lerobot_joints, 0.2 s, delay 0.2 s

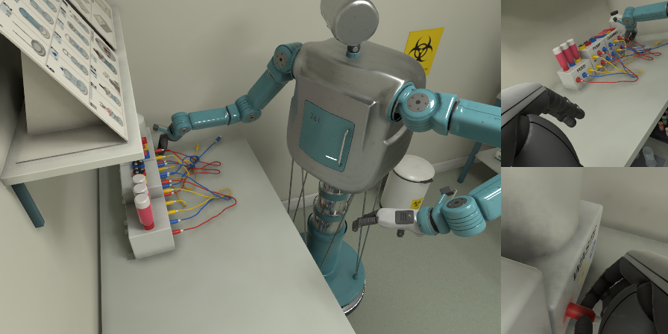R joints 12 31 12 81 -4 -77 116, 445 -596 46, 53 -6 -85, -43 -88 -21, 0, tips 15 36 106, 18 58 109, 6 45 63. L joints 55 104 -70 122 142 -48 -56, 292 327 249, -17 -34 -93, -64 76 -15, 96, tips 15 12 123, 21 -106 124, 4 -106 125. Torso joints 372. Base. Camera 954 571 978, -51 -58 -64, -75 66 0
{"right_j1.pos": 12.1, "right_j2.pos": 30.6, "right_j3.pos": 12.4, "right_j4.pos": 81.2, "right_j5.pos": -4.0, "right_j6.pos": -77.2, "right_j7.pos": 116.1, "right_grip.pos": 0, "right_thumb_x.pos": 14.7, "right_thumb_y.pos": 36.1, "right_thumb_z.pos": 105.6, "right_index_x.pos": 18.3, "right_index_y.pos": 57.6, "right_index_z.pos": 108.5, "right_middle_x.pos": 6.3, "right_middle_y.pos": 44.8, "right_middle_z.pos": 62.7, "left_j1.pos": 54.6, "left_j2.pos": 104.5, "left_j3.pos": -70.4, "left_j4.pos": 121.9, "left_j5.pos": 142.0, "left_j6.pos": -47.6, "left_j7.pos": -55.6, "left_grip.pos": 100, "left_thumb_x.pos": 15.2, "left_thumb_y.pos": 12.0, "left_thumb_z.pos": 123.1, "left_index_x.pos": 21.2, "left_index_y.pos": -105.7, "left_index_z.pos": 124.2, "left_middle_x.pos": 4.1, "left_middle_y.pos": -106.2, "left_middle_z.pos": 125.3, "t1.pos": 372.3, "forward.pos": 0.0, "left.pos": 0.0, "turn_left.pos": 0.0}

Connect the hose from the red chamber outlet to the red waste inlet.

{"right_j1.pos": 12.0, "right_j2.pos": 30.6, "right_j3.pos": 12.4, "right_j4.pos": 81.3, "right_j5.pos": -3.8, "right_j6.pos": -76.9, "right_j7.pos": 115.9, "right_grip.pos": 0, "right_thumb_x.pos": 17.3, "right_thumb_y.pos": 44.3, "right_thumb_z.pos": 101.3, "right_index_x.pos": 20.4, "right_index_y.pos": 47.9, "right_index_z.pos": 103.5, "right_middle_x.pos": 6.3, "right_middle_y.pos": 45.8, "right_middle_z.pos": 60.7, "left_j1.pos": 54.6, "left_j2.pos": 104.4, "left_j3.pos": -70.4, "left_j4.pos": 121.9, "left_j5.pos": 141.9, "left_j6.pos": -47.6, "left_j7.pos": -55.5, "left_grip.pos": 100, "left_thumb_x.pos": 15.2, "left_thumb_y.pos": 12.0, "left_thumb_z.pos": 123.1, "left_index_x.pos": 21.2, "left_index_y.pos": -105.7, "left_index_z.pos": 124.2, "left_middle_x.pos": 4.1, "left_middle_y.pos": -106.2, "left_middle_z.pos": 125.3, "t1.pos": 372.2, "forward.pos": -0.3, "left.pos": 0.1, "turn_left.pos": -0.1}
